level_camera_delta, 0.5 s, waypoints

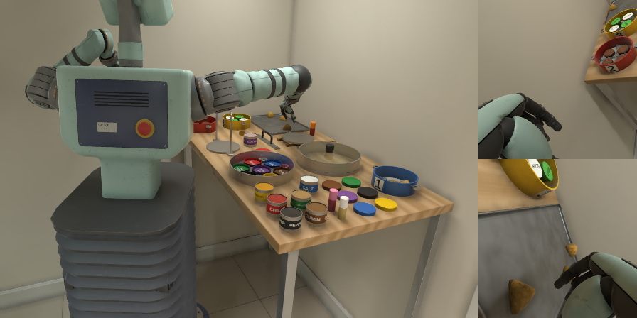R 242 446 1573, 36 91 19, -48 0 88, 32, tips 13 9 105, 13 70 105, 6 36 63. L -428 286 1355, 1 100 0, -19 0 -98, 28, tips 13 -12 104, 13 -67 106, 6 -37 62. Base. Camera 503, 1 38 92, 100 -3 0

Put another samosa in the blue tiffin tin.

R498540503501499500499t500500500i500500500m500500499 L500500500500500500501t500500500i500500500m500500500 B500500500
